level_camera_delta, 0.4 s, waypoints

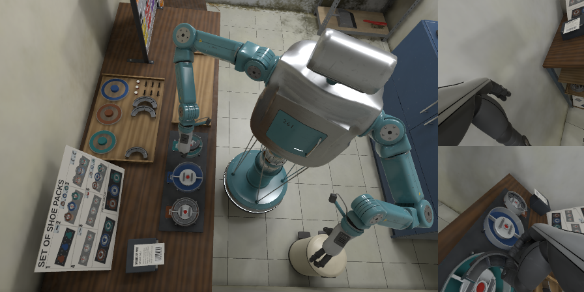R -47 1099 482, 0 99 13, -23 13 -96, 0, tips 17 37 106, 19 54 108, 6 44 63. L 429 906 66, 0 100 0, 52 0 86, 96, tips 15 12 123, 21 -106 124, 4 -106 125. Base. Camera 1176, 8 90 42, 100 -9 0

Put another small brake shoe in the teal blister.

R500511503496505499501t502512494i503488492m500500500 L500500500 B500500500
